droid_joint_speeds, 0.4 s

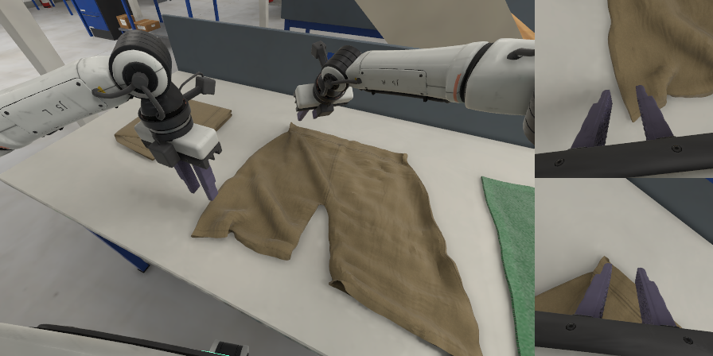R joints 102 3 -123 53 -87 40 38, 741 -22 875, 61 16 -78, 31 -95 5, 36. L joints 77 48 -68 117 -94 102 50, 411 192 880, 5 -4 -100, -28 -96 2, 37. Torso joints 279. Base. Head 9 49. Camera 147 12 1246, 65 10 -75, 15 -99 0

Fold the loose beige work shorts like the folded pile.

[-0.16, -0.32, -0.02, -0.37, -0.07, -0.02, 0.28, 0.72, -0.10, 0.03, -0.07, 0.26, 0.00, 0.05, 0.27, 0.71, 0.000, 0.000, 0.000, 0.000, 0.00, 0.00]
